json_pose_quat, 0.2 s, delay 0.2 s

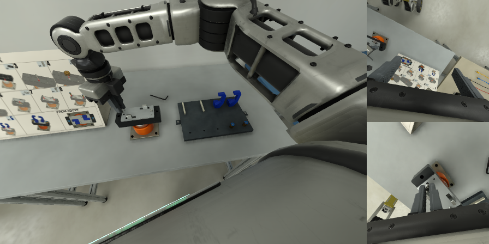R 454 62 145, 0 0 -100, 75 -66 0, 9. L 325 393 494, 0 0 -100, 0 100 0, 110. Base. Head -23 54. Camera 107 -29 457, 54 -23 -81, -39 -92 0
{"right": {"position": [0.454, 0.062, 0.145], "rotation": [0.001, -0.910, -0.414, -0.001], "gripper": 0.009}, "left": {"position": [0.325, 0.393, 0.494], "rotation": [0.000, 0.000, 1.000, 0.000], "gripper": 0.110}, "base": [0.000, 0.000, 0.000], "head": [-0.401, 0.950]}

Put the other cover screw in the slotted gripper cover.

{"right": {"position": [0.454, 0.061, 0.143], "rotation": [0.002, -0.894, -0.449, -0.002], "gripper": 0.000}, "left": {"position": [0.325, 0.393, 0.495]}, "head": [-0.398, 0.948]}
